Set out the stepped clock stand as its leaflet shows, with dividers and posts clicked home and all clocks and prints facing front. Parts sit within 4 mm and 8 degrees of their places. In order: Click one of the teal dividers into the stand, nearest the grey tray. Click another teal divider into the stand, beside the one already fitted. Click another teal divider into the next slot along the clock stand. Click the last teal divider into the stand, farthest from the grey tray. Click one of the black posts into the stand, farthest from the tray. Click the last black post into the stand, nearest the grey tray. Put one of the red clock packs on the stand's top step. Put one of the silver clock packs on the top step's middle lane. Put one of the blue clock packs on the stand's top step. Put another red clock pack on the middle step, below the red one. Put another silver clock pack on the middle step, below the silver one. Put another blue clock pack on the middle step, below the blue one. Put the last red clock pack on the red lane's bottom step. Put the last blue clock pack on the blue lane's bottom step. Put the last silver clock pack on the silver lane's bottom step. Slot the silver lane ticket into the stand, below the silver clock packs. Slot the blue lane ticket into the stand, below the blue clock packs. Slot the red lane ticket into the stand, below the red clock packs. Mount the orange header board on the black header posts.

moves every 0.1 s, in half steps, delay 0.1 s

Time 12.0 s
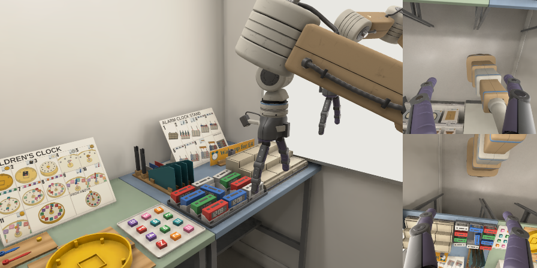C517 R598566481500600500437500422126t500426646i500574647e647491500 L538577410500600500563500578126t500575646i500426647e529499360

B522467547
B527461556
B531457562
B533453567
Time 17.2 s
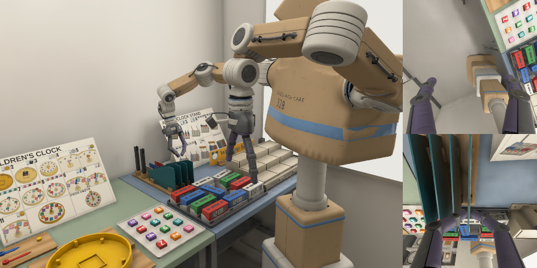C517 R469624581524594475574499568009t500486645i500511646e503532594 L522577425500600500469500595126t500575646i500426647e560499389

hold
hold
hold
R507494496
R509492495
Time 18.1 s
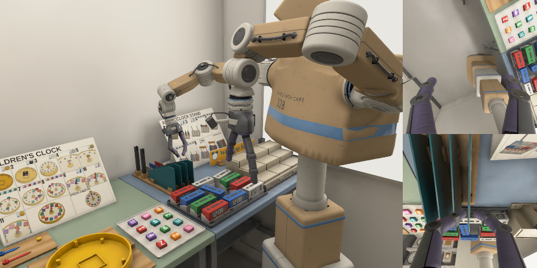C517 R469624581524594475574499567014t500485646i500515647e504532594 L522577425500600500469500595126t500575646i500426647e560499389

R497516504
R498518501499498503500
R502516499e494528485
R504516500500500500500e493526479
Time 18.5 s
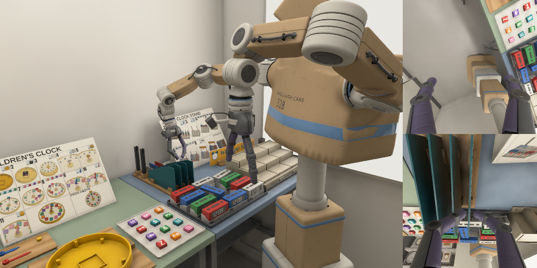C517 R468628581523594475573500569014t500485646i500515647e503536592 L522577425500600500469500595126t500575646i500426647e560499389

R506516499
R505516497
R505514497
hold
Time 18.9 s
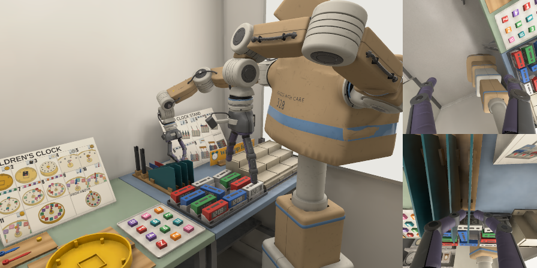C517 R468632581524594475573500569014t500485646i500515647e502539590 L522577425500600500469500595126t500575646i500426647e560499389

hold
hold
Rt500504500i500495500
hold
Rt500504500i500495500
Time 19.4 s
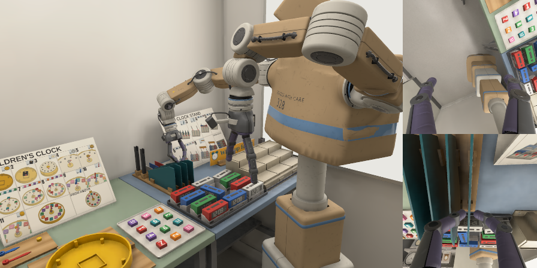C517 R468633581524594475573500569013t500485646i500515647e502539590 L522577426500600500469500595126t500575646i500426647e560499389

Rt500504501i500495500
Rt500504501i500495500
Rt500505500i500495500
Rt500503498i500495498
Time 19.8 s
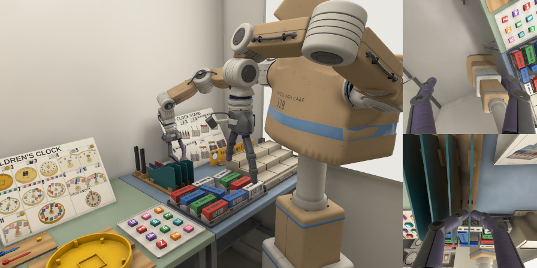C517 R468633581524594475573500569002t500490647i500509647e502539590 L522577425500600500469500595126t500575646i500426647e560499389

Rt500508495i500487493
Rt500514493i500478488
Rt500516492i500477487
hold
R505490497
R505476497
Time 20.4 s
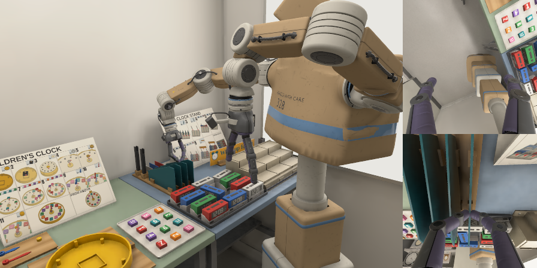C517 R468632581524594475573500569000t500492646i500507646e502539590 L522577426500600500469500595126t500575646i500426647e560499389

R506460499
R505444497
R506426499
R505406497
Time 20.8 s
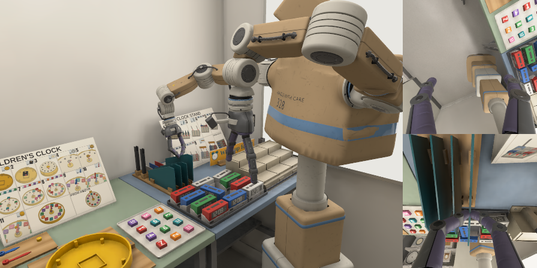C517 R468623581523594475573500569000t500492646i500507646e503534592 L522577426500600500469500595126t500575646i500426647e560499389

R507398492
R510396484499502498500
R514414466499516498500e516444514
R518448443499540498500e530466541
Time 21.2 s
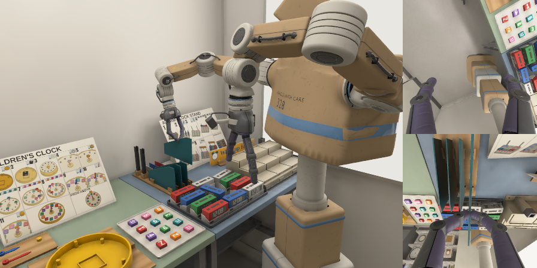C517 R468603579522594474574501567000t500492646i500507646e505522596 L522577425501600500469500595126t500575646i500426647e560499389

R520474426498558496500e533498550
R519484416496564497500e529518546
R518490414497564499500
R514492416497564499500
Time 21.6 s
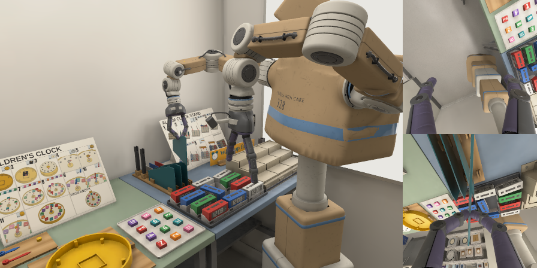C517 R471598563511594467595500531000t500492646i500507646e513519606 L522577426500600500469500595126t500575646i500426647e560499389

R514492418496564500500
R510492425496564500500
R508492430496566500500
R506492434496564500500
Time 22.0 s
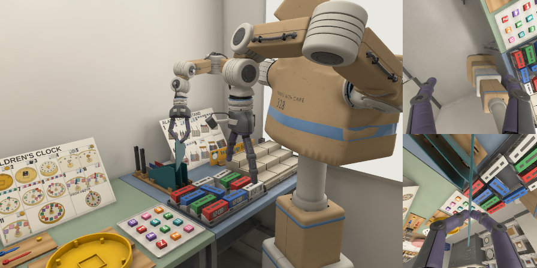C517 R473597545492593464598500478000t500492646i500507646e515523610 L522577425500600500469500595126t500575646i500426647e560499389

R505492436496564502500
R502492440498564501500
R502492444498562501500e465482446
R501494450496562502500
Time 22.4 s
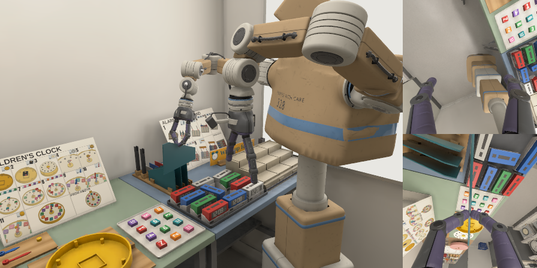C517 R472596532475592471577501436000t500492646i500507646e509521601 L522577425500600500469500595126t500575646i500426647e560499389

R499492455496558502500
R499492460498552501500
R500494466498542501500
R501494477498530501500e486476447
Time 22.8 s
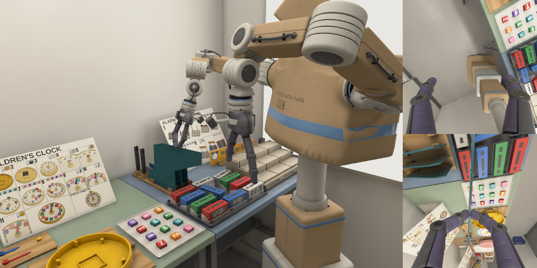C517 R471595524465592481547500412000t500492646i500507646e502518588 L522577425500600500469500595126t500575646i500426647e560499389

R502494486500520500500e492474463
Re496488480
hold
hold
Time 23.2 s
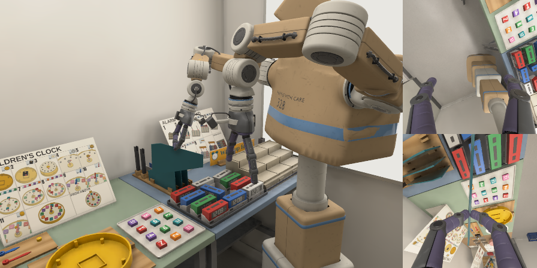C517 R471595522464592484539500408000t500492646i500507646e501514583 L522577425500600500469500595126t500575646i500426647e560499389

hold
hold
R503498501
hold
hold
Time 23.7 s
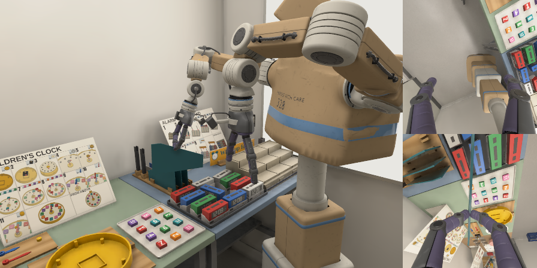C517 R471595522464592484539500408000t500492646i500507646e501515583 L522577425500600500469500595126t500575646i500426647e560499389

hold
B499500497
B496500487
B492500474
B487500461
